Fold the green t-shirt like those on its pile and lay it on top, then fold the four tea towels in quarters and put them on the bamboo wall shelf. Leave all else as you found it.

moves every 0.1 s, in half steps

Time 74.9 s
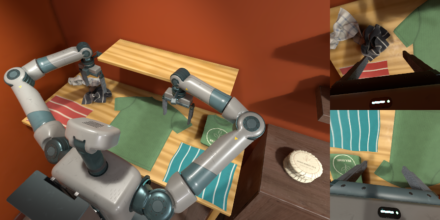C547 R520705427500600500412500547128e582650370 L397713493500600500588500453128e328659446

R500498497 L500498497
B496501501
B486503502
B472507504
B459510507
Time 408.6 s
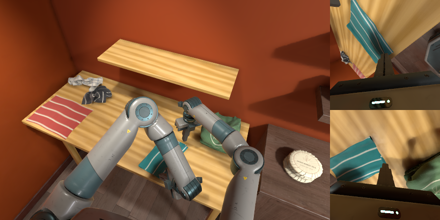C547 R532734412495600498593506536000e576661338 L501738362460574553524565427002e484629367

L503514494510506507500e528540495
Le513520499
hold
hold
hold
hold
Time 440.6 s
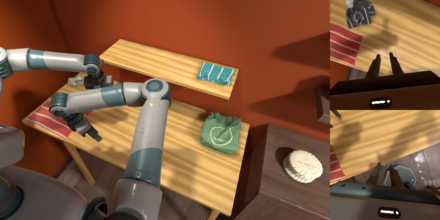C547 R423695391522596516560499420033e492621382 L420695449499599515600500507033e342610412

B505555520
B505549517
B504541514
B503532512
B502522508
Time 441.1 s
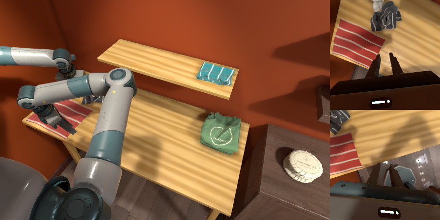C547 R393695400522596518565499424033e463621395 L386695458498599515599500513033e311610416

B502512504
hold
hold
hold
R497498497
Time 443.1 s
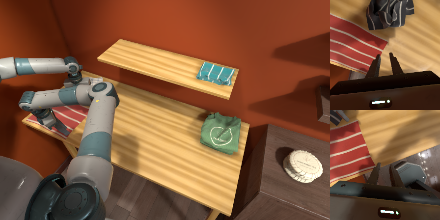C547 R373722416519597513559500419033e443640397 L384722467500600494599501514033e319631421

R454574541501506504500 L508574520484500498500
R461562534501504504500 L507562519487500498500
R468546527501504504500 L505546511490500498500
R483526516503502503500 L505526506
L503510500
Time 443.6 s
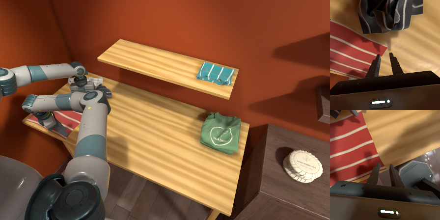C547 R365734423517598512556500417033e433649394 L385734471501599484599501514033e329642422

hold
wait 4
L500498497
hold
hold
R499510496 L500512500
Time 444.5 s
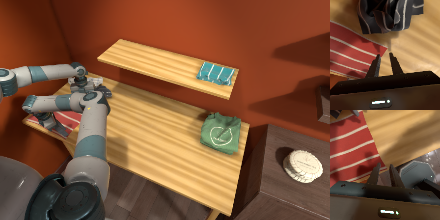C547 R364735424517598513556502417033e433649394 L386735471501599485599501514033e329643422

R494534497 L498536504
R493548496 L498552507
R496540498 L498550504
R500518497 L500536500
R503496497 L501520499501500501500
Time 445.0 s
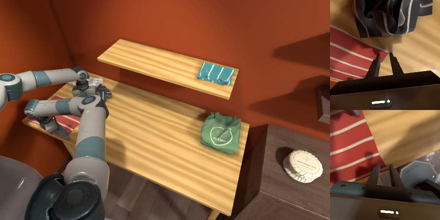C547 R363742424517598513556501417033e431654393 L385744472501599484599501514033e332649421

L502510496
R501496499
R501504499 L500506497
R500506500
R501504499
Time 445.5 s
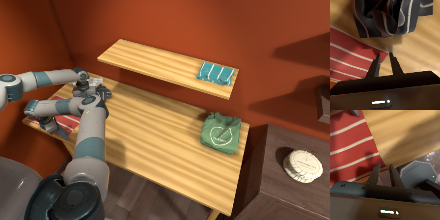C547 R363742423517598513556502417033e431654393 L385744472501599485599501514032e333649421

hold
hold
hold
R500498503500500500467 L499504496500500500490
R497498506 L493504496500500500490
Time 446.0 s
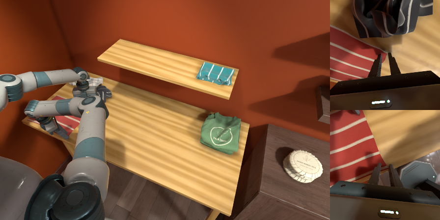C547 R363742424517598513556501417012e431654393 L385744472501599485599501514023e332649421

R494498508 L487504495499500501490
R494498508 L485502495499500501490
R493500507 L486502494499500501493
R494502505 L487502493500500500494
R497502503 L493504493500500500495
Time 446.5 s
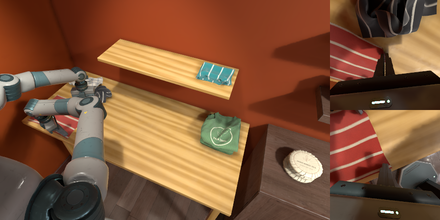C547 R361743426517598513556501417000e429654392 L383744472501599485599501514002e330649421

R500504500
R501504499
R501504499
R501502499
hold
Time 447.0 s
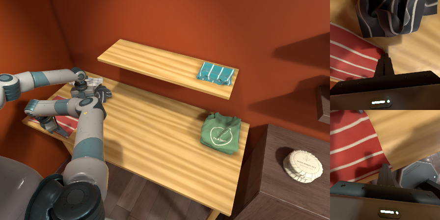C547 R361744426517598513556501417000e428655392 L383744472501599485599501514002e329649421

hold
R503490494
R506484492
hold
hold
hold
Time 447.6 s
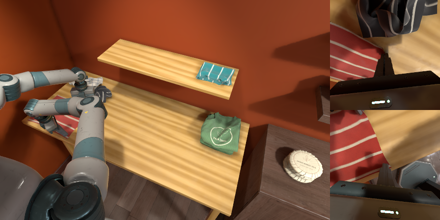C547 R362742425517598513556502417000e429654393 L383744472501599485599501514002e329649421

hold
R504496496500500500533
R506494492
R507494490
R507494490499500501500
hold
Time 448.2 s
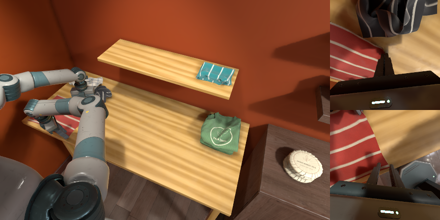C547 R363742424517598513556502417033e431654393 L383744472501599485599501514002e329649421

hold
R503498497
hold
hold
R510504499
R517510500
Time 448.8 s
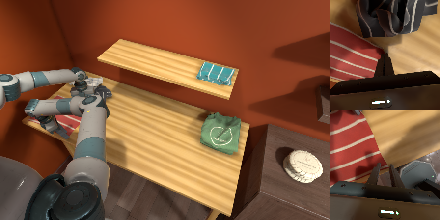C547 R364742424516598512556501417033e432654393 L383744472501599485599501514002e329649421

R517514500
R510510499
hold
hold
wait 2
R500500497
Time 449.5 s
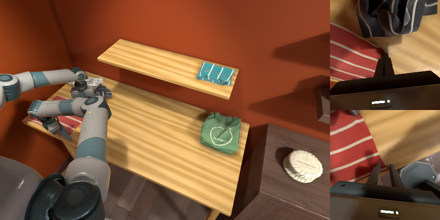C547 R365744424516598512556501417033e433655393 L383744472501599485599501514002e329649421

R500502497
hold
R501502499
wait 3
R500502500500500500490
R498502504500500500490
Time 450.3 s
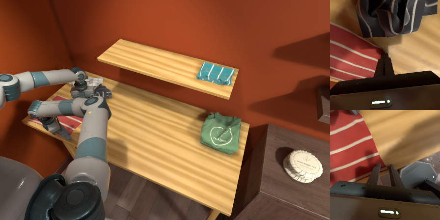C547 R365744424516598512556501417023e433655393 L383744472501599485599501514002e329649421

R496502507500500500490
R494504508500500500490
R494502508500500500493
R496502507500500500494
R498504504500500500495
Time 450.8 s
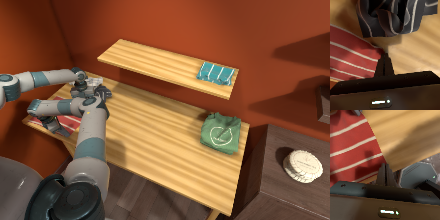C547 R364744426516598512556501417003e431655393 L382744472501599485599501514002e329649421

hold
R500502500
hold
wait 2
R504492496
R507488493
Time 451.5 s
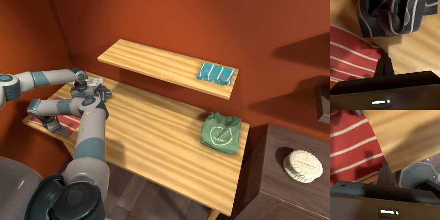C547 R364744426516598512556501417000e431655393 L382744472501599485599501514002e329649421

R507488493
hold
hold
hold
R503496494501500501535
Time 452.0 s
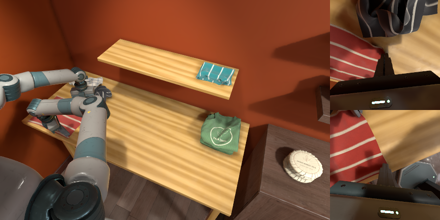C547 R364743426516598512556501417000e432654393 L382744472501599485599501514002e329649421

R506496492503500500500
R506494489504500502500
R506496489
R504496493
hold
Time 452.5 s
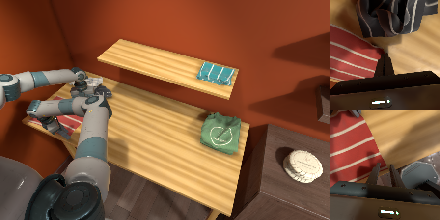C547 R365742424515598514556503417035e434654394 L383744472501599485599501514002e329649421

hold
hold
R503502503
R504504507
R504508507
R503508503
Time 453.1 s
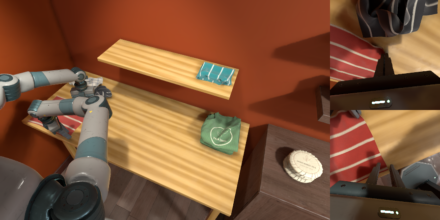C547 R366743425515598514556503417035e434654394 L383744472501599485599501514002e329649421

hold
hold
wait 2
R501500499
R501502499
R501504499
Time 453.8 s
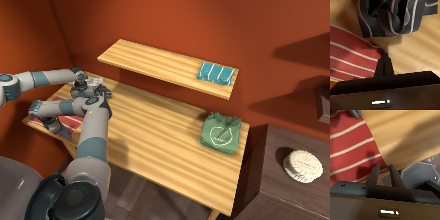C547 R366744425515598514556503417035e434655393 L382744472501599485599501514002e329649421

R502506496
R502506496
hold
hold
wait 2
R500504500500500500465
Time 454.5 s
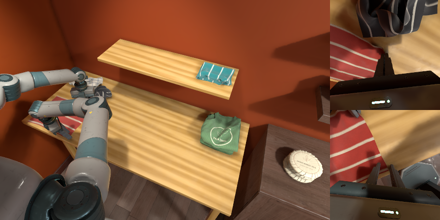C547 R366744425515598514556503417033e434655393 L382744472501599485599501514002e329649421

R497504503
R496504507
R494504505
R494504505 L499502499
R494504505
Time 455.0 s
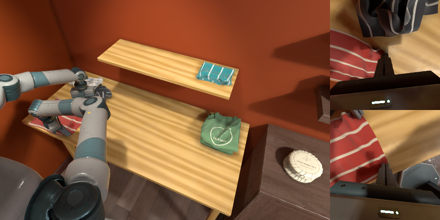C547 R365744427516598515556503417002e432655393 L382744472501599484599501514002e330649421

hold
R497504500
hold
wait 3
R510492493497500494500 L509490492506500497500
R523480489496500490500 L522480488509500495500
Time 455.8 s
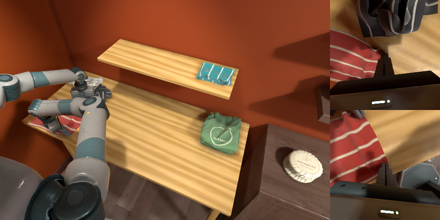C547 R364744428516598515556503417002e431655393 L382744472501599484599501514002e329649421

R547474480496500487500 L546472479516500496500
R569472471 L567470469518500499500
R584480464503500497500 L583476463521500505500
R590488462506502503500 L590486462518500510500e558476503
R590494462507502507500 L590494462517500512500
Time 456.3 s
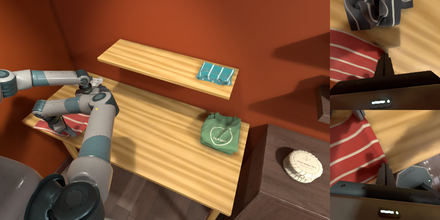C547 R378740422521597515556501417002e444651396 L396740466500600498599500514002e330643422

R589496463505500509500 L589496463515500513500
R587496461505500509500 L587496461514500515500
R587498461505500509500 L589494463512500513500
R589498460505500509500 L589496460511502512500
R592498460505500509500e607494482 L590498462511500512500e604502482
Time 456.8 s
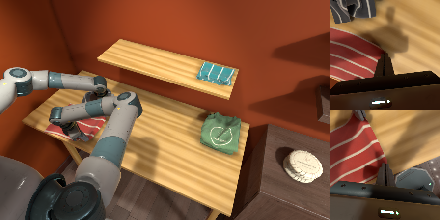C547 R397739415514597520556509417002e469650395 L415739459490599507599509514002e349641421

R592498460505500506500 L590498462510500510500e603502477
R590498459504500504500 L590496462507500507500e603506475
R590498459 L589498460e598514473
R589498460 L590498459e591516469
R592500460 L590498459
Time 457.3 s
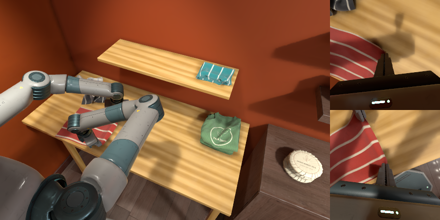C547 R417739407510597523555514418002e490648389 L435739451485598511598513514002e370642416

R592500460 L593496459
R592500457499502499500 L592498457500500497500
R589498460497502497500e580492457 L590500459
R576498464e569486462 L575498465
R557498473 L557498473
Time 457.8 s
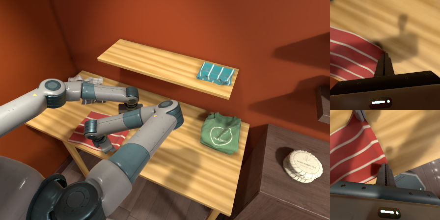C547 R437739399511597522555513417002e508646380 L455739443486598511598513515002e388646408

R532498484 L532498484
hold
L500498497
hold
hold
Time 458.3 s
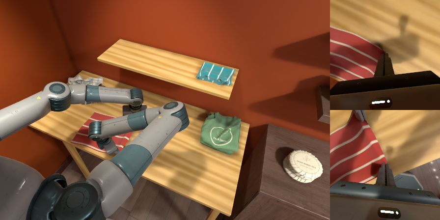C547 R441739397512597522555512417002e512646378 L459739441486598511598512514002e392647405

R500498497
hold
hold
R496500498 L496498498
hold
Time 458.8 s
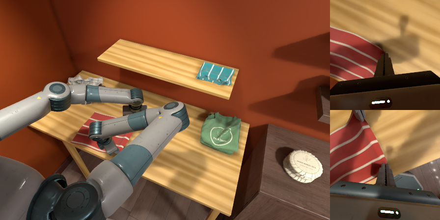C547 R441739397512597522555512417002e512646378 L459739441486598511598512514002e392647405

hold
L496496498
hold
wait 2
R494490500500494494500 L492490500497506497500
R487480501500488492500 L484482504495512494500
